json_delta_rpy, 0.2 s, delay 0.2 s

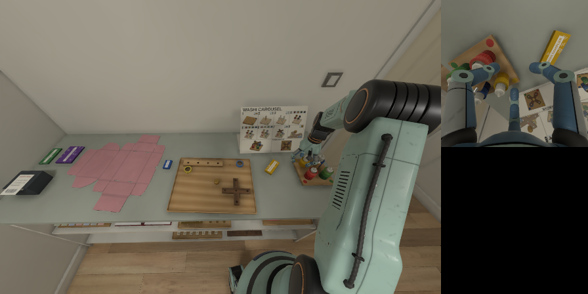R 465 -291 139, -1 0 -100, 90 43 -1, 58, tips 0 -37 147, 32 19 147, -32 19 147. Base. Head -8 48. Camera 47 199 766, 67 -9 -74, -13 -99 0

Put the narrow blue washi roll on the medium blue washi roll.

{"arm": {"position": {"x": 15.1, "y": 43.7, "z": -8.9}, "rotation": {"roll": 0.1, "pitch": -0.1, "yaw": -4.9}}}
